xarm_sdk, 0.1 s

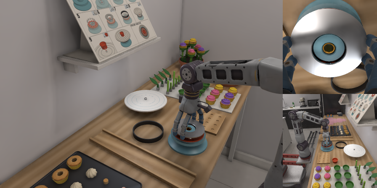R 666 -121 80, 0 1 -100, 21 98 1, 120, tips 19 -70 147, 18 66 148, -18 66 148, -18 -69 147. Camera 412 624 652, 48 -74 -47, -84 -54 -2
arm.set_servo_cartesian([666.3, -121.0, 80.3, 179.7, -0.2, 167.8])
arm.set_gripper_position(812)
arm.move_thumb(18.7, -70.1, 147.2)
arm.move_index(18.4, 66.3, 147.6)
arm.move_middle(-18.4, 65.9, 147.8)
arm.move_ring(-18.4, -68.9, 146.7)

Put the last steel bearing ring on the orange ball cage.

arm.set_servo_cartesian([666.2, -120.8, 77.4, 179.7, -0.3, 167.8])
arm.set_gripper_position(713)
arm.move_thumb(17.8, -52.2, 151.1)
arm.move_index(19.4, 35.3, 150.6)
arm.move_middle(-17.9, 35.4, 150.8)
arm.move_ring(-17.9, -30.7, 150.5)
